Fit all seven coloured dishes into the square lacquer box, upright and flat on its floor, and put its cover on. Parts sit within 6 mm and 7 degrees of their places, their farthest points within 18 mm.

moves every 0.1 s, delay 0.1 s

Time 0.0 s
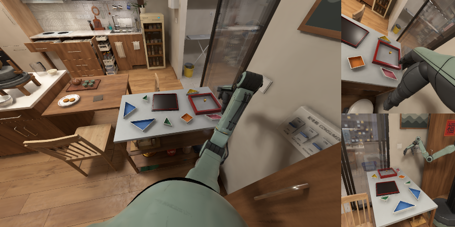C547 R576615379500600500519500598115t519487648i527625649m505626650r484626645e546626306

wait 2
Ri501500500m501500500r500488501
Ri502500500m502500500r500451492
Ri503500500m502500500r502430465
Rm502500500r503442438
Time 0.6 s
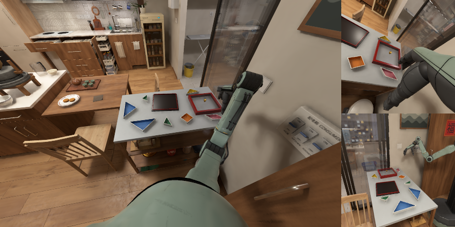C547 R576615379500600500519500598115t519487648i529625649m507626650r483574634e546626306

Rr503475446
Rr501496472
Rr500500492
hold
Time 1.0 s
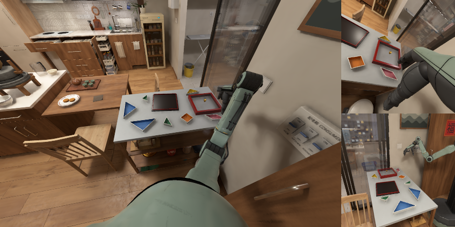C547 R576615379500600500519500598115t519487647i530625649m508626650r487549581e546626306

B500500502
B500500508
B500500517
B500500526
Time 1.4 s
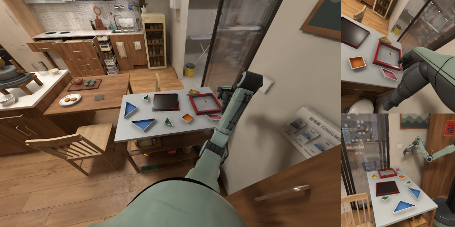C547 R576615379500600500519500598115t519487647i530625649m508626650r487548580e546626306

R498500501 B500500534
B500500540
B500500546
R499500500 B500500552
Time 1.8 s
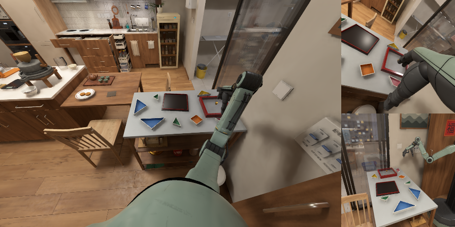C547 R576615379500600500519500598115t519487647i530625649m508626650r487548580e546626306

B500500557
B500500561
B500500564
B500500565
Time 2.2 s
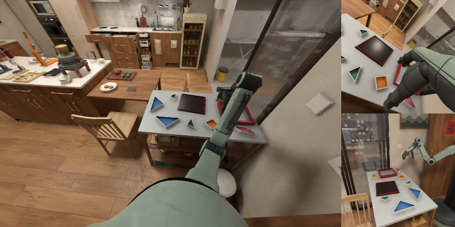C547 R576615379500600500519500598115t519487647i530625649m508626650r487548580e546626306

B500500566
B500500565
B500500564
B500500561
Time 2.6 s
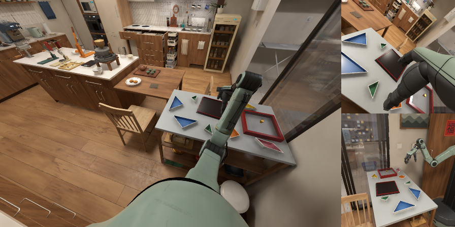C547 R576615379500600500519500598115t519487647i530625649m508626650r487548580e546626306

B500500558
B500500553
B500500547
B500500541
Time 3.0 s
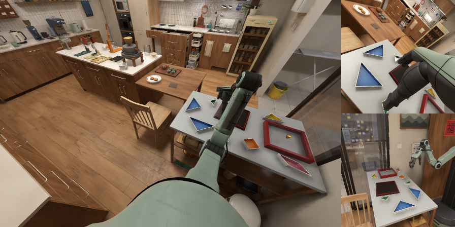C547 R576615379500600500519500598115t519487647i530625649m508626650r487548580e546626306

B500500534
B500500526
R501500499 B500500518
B500500510
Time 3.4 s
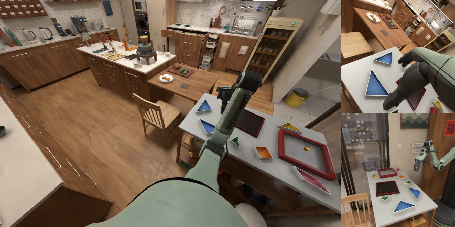C547 R576615379500600500519500598115t519487647i530625649m508626650r487548580e546626306

R502500499 B501500502
B504500494
B509500485
B514500476
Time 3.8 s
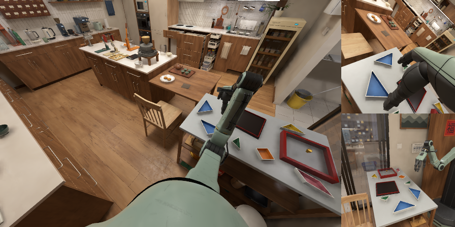C547 R577615379500600500519500598115t519487647i530625649m508626650r487548580e546626307

B519499469
R502501501 B524499462
R502500500 B528499457
B531499451
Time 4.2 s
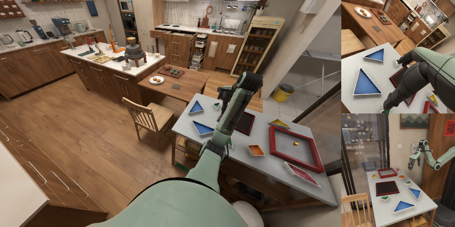C547 R577615379500600500519500598115t519487647i530625649m508626650r487548580e546626306

B534498445
B538498440
B540498439
R501501500 B541498436
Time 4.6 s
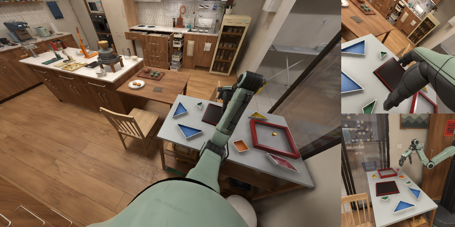C547 R577615379500600500519500598115t519487647i530625649m508626650r487548580e547626306

B541497434
B542497433
R501499499 B542497435
B541497437
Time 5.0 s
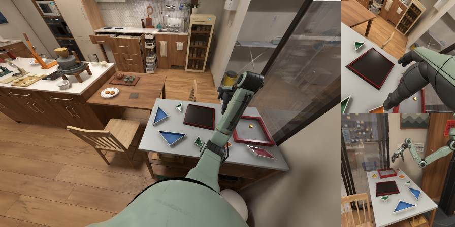C547 R577615379500600500519500598115t519487647i530625649m508626650r487548580e547626306

B539498439
B537498443
B534498446
B531498451
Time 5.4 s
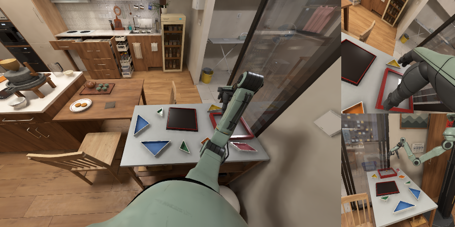C547 R577615379500600500519500598115t519487647i530625649m508626650r487548580e547626306

B528498458
R499500500 B523499464
B518499472
R498499499 B514499478
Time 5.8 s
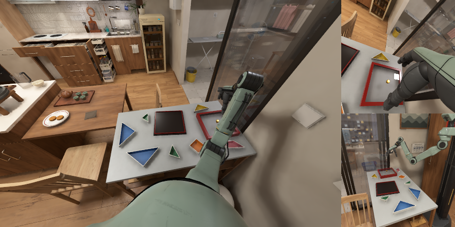C547 R577615379500600500519500598115t519487647i530625649m508626650r487548580e546626305

B510499485
R498499500 B504499493
hold
hold
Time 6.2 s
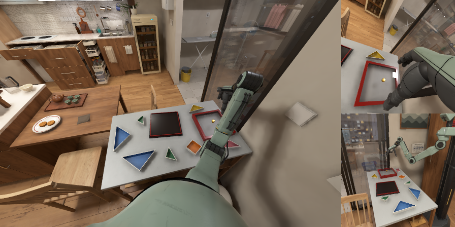C547 R576615379500600500519500598115t519487647i530625649m508626650r487548580e546626306

hold
hold
hold
hold
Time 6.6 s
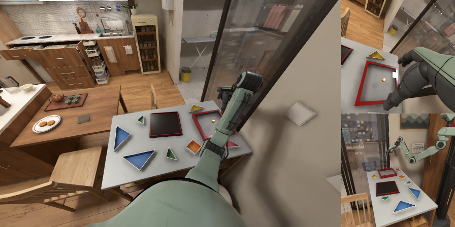C547 R576615379500600500519500598115t519487647i530625649m508626650r487548580e546626306

hold
R499502501t500501500i500497501m500499500 B500500500
R499505505500499499500t500504501i500493501m500496500
R497509509500497498500t500507501i500490501m500492500
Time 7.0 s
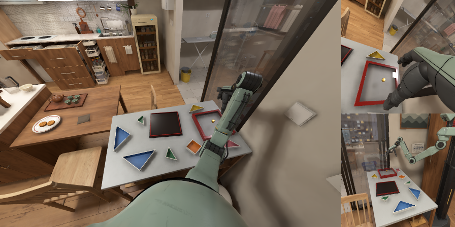C547 R576616380501600500519500598115t520489648i530621650m508624650r487548580e546626306

R495513513500496498500t500509501i500490500m500490500
R495517516500496497500t500510500i500490499m500489500
R494518518501495496500t500511500i500490500m500490500
R494519519501495496500t500511500i500490500m500490500
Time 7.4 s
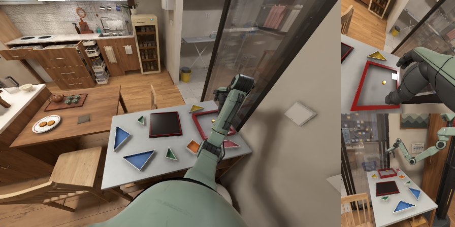C547 R574623387505600500512499599089t520501649i530607650m508611650r487548580e542628307

R494519519501495496500t500511500i500490500m500489500
R494519518501495497500t500511500i500490500m500489500
R494519518502495497500t500510500i500490500m500489500
R494519518502495496500t500510500i500489500m500489500
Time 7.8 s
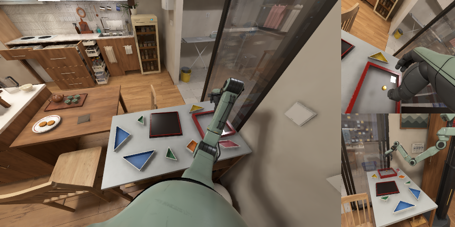C547 R572631395510600502504498600062t520515649i530594650m508597650r487548580e538630307

R494519519501495496500t500510500i500489500m500489500
R494519518501495497500t500509500i500489500m500490500
R494520518502495497500t500509500i500489500m500490500
R494520518502495496500t500510500i500494500m500489500
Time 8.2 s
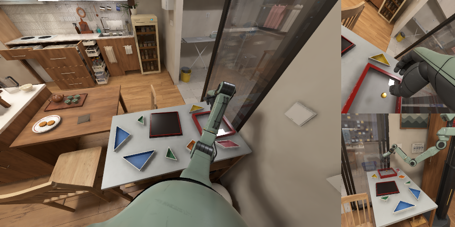C547 R569640404515599504496497600036t520527649i530580650m508583650r487548580e535632308

R494519518502495496500t500511500i500494500m500490500
R494519518502495497500t500510500i500495500m500495500
R494519518502495497500t500504500m500497500
R495519518502495496500
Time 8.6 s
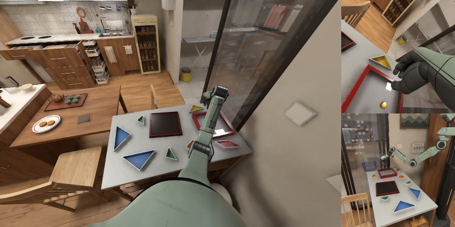C547 R567649412519598507488495599017t520538649i530573650m508574650r487548580e532632309

R495519518502495496500t500504499i500497499m500496499r500500498
R494519518502494497500t500502500i501500500m500499500r500500499
R494519518502494497500i500501500
R494519518502495497500r500500501
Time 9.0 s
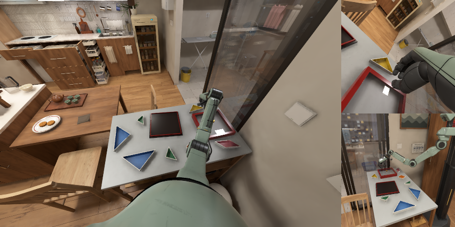C547 R565657420523597511480494598013t520540649i531572650m508572650r487548579e531631310

R494518518502495497500
R494518519503495497500
R494519519503495497500
R494520518502495497500
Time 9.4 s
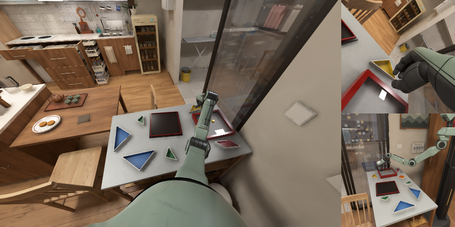C547 R562666429527595515472492596014t520540649i530573650m508572650r487548580e529628313

R495519518503495497500
R495518518503495497500
R495518517503495497500
R495514515502495497500
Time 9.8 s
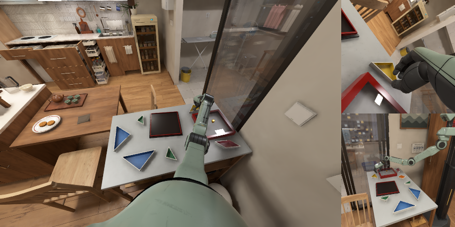C547 R560674437530593521464491593014t520540649i530573650m508572650r487548580e529623317

R496510512502496498500
R498506508
R499506504501499500500
R499503502
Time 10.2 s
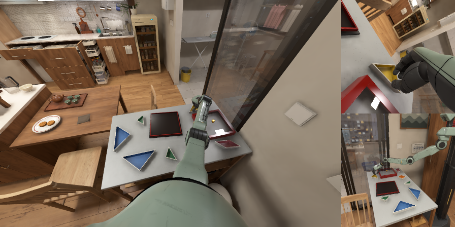C547 R559678441531592523461490591014t520540649i530573650m508572650r487548580e529619320

hold
hold
hold
R501506500
R502512500
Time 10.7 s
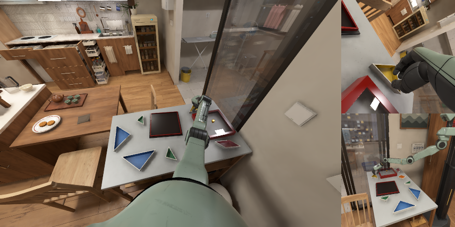C547 R559678441531592524461490591014t520540649i530573650m508572650r487548580e529619321

R501516500
R500517500
R500514500
R500509500t500503500i500498500m500498500
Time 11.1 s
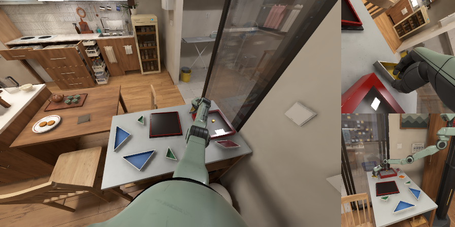C547 R559686441531592523461490591014t520540649i530573650m508572650r487548580e530616322

R500506500t500506500i500495500m500495500
R500503500i500495500m500495500
R500501500t500506500i500494500m500494500
Rt500505500i500494500m500495500
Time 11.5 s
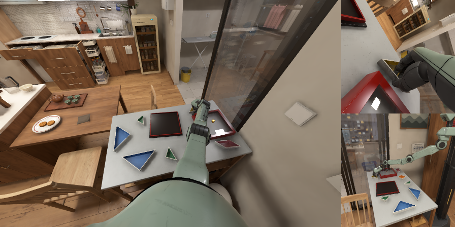C547 R559688441531592524461490591004t520545649i530568650m508568650r487548580e530614323

Rt500501500i500496500m500498500
Rt501509497i499496498m500497498r500500499
Rt502518493i498493496m499493495r500500496
Rt502524490i498490495m499490494
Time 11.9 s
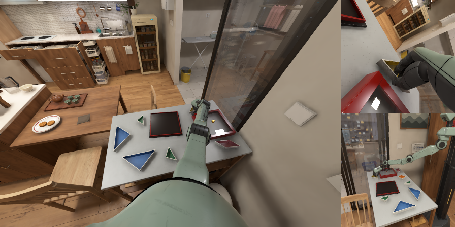C547 R559688441531592524461490591000t520547649i531565650m508565650r487548579e530615323

Rt502522491r500500496
Ri498489496r500500497
Rr500500497
Rr500501497
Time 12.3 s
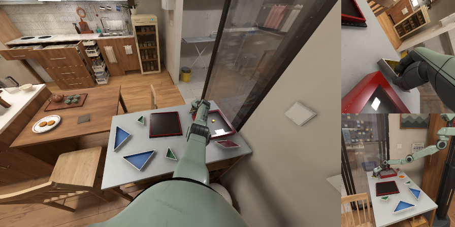C547 R559688441531592524461490591000t520548648i531565650m508565649r487548574e530615323

R500497501
R500492501r500501497
R500485500
R500477499i497489495r500501497
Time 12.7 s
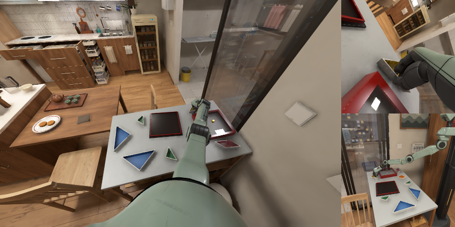C547 R559686441531592524461490591000t520548648i531565650m508565649r487549570e530616322

R497472498500501500500
R493470497500503500500
R485476495501506500500r500502499
R477481494502510500500
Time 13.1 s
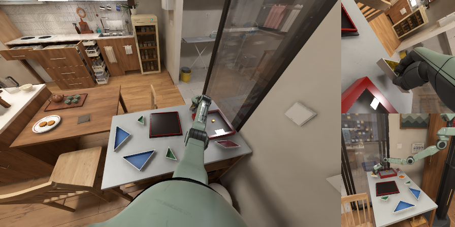C547 R557674440531592523464489592000t520548648i530565650m508565649r486550568e526624318

R469488491502514500500
R463494489502517500500
R458499487503519500500
R457501487503519500500
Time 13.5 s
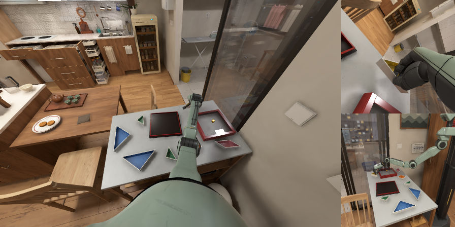C547 R543670435535592519485486598000t520548648i530565649m508565649r486552567e513635311

R457501488503519500500
R458500488503519499500
R457500487502519499500
R457501487502519499500
